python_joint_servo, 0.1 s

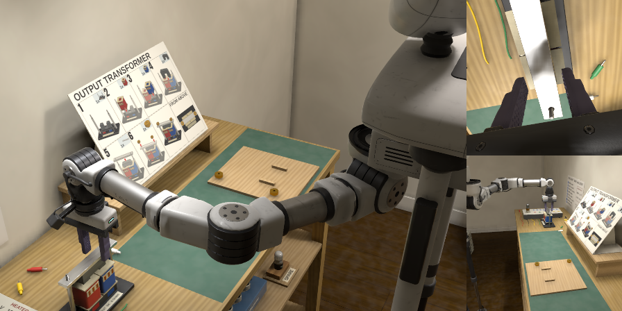R joints -68 94 89 78 86 92 79, 769 293 139, 0 1 -100, 100 1 0, 42. Torso joints 660. Base. Camera 16 1046 1016, 40 -75 -52, -88 -47 0
arm.servo_j([-1.183, 1.646, 1.552, 1.355, 1.507, 1.604, 1.385])
arm.gripper.move(0.042)
torso.move(0.660)
base.move(0.000, 0.000, 0.000)

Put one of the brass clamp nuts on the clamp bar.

arm.servo_j([-1.193, 1.680, 1.513, 1.428, 1.477, 1.645, 1.248])
